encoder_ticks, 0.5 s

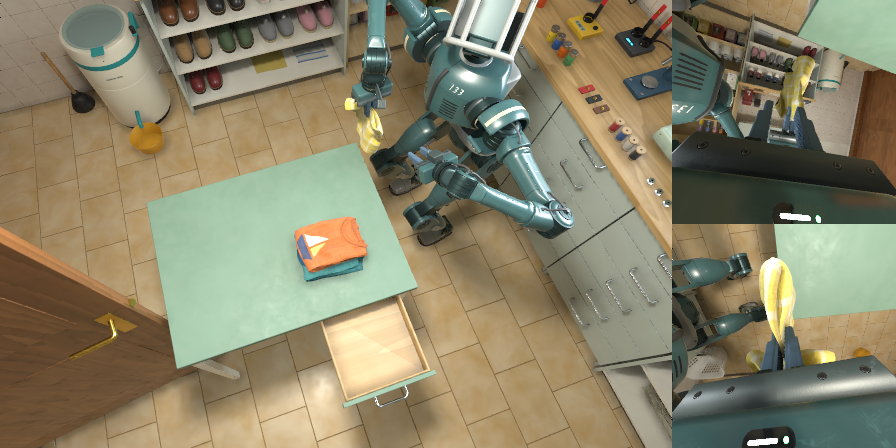R joints 145 10 -118 93 -36 79 -29, 383 -7 1095, 1 1 -100, 100 2 1, 5. L joints 93 86 -68 122 -32 69 131, 327 197 1108, 4 -87 -50, 100 4 1, 30. Torso joints 316. Base. Camera 838 727 2184, -17 -36 -92, -91 42 0
3703,2166,703,3102,1641,2950,1722,5,3106,3026,1274,3438,1687,2834,3534,30,316,0,0,2048

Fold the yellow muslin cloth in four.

3703,2166,703,3101,1641,2951,1722,7,3106,3026,1274,3438,1687,2833,3534,30,316,3,43,1993
